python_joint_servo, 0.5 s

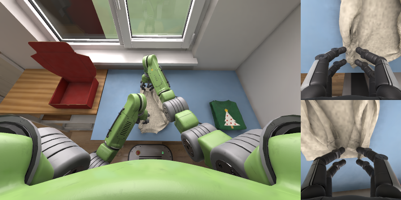R joints -22 24 31 44 144 119 72, 580 22 42, 0 8 -100, 0 100 8, 27, tips 19 -22 147, 18 22 146, -18 21 147, -18 -22 147. L joints -30 -50 72 85 128 137 -114, 315 61 59, 0 0 -100, -5 -100 0, 22, tips 19 19 147, 18 -19 146, -18 -19 147, -18 19 147. Torso joints 677. Base. Head 0 62. Camera 97 1 745, 47 0 -88, 0 -100 0
right.servo_j([-0.379, 0.427, 0.532, 0.762, 2.514, 2.078, 1.257])
right.gripper.move(0.027)
right.move_thumb(0.019, -0.022, 0.147)
right.move_index(0.018, 0.022, 0.146)
right.move_middle(-0.018, 0.021, 0.147)
right.move_ring(-0.018, -0.022, 0.147)
left.servo_j([-0.531, -0.874, 1.261, 1.490, 2.235, 2.394, -1.996])
left.gripper.move(0.022)
left.move_thumb(0.019, 0.019, 0.147)
left.move_index(0.018, -0.019, 0.146)
left.move_middle(-0.018, -0.019, 0.147)
left.move_ring(-0.018, 0.019, 0.147)
torso.move(0.677)
base.move(0.000, 0.000, 0.000)
head.move(0.000, 1.082)

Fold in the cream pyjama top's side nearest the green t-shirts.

right.servo_j([-0.378, 0.416, 0.575, 0.759, 2.452, 2.142, 1.216])
right.move_middle(-0.018, 0.022, 0.147)
right.move_ring(-0.018, -0.022, 0.146)
left.servo_j([-0.533, -0.894, 1.308, 1.484, 2.204, 2.438, -2.027])
left.move_index(0.018, -0.019, 0.147)
